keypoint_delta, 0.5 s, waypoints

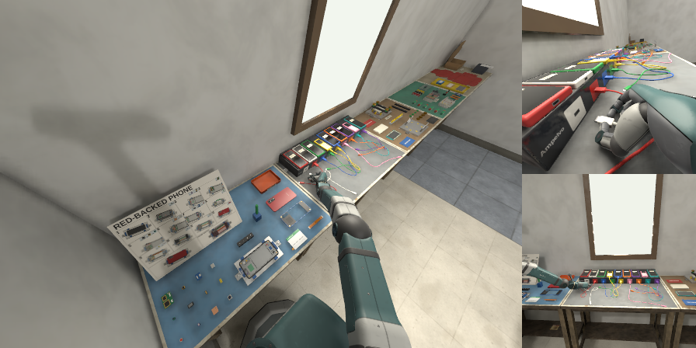R 314 828 681, -42 65 64, 82 -3 57, 4, tips 21 32 108, 19 58 107, 6 45 62. Base. Head 52 50. Camera 826, 0 76 64, 100 0 0

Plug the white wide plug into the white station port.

R490484499504510491496511486t500525483i504479486m500500501 B500500499
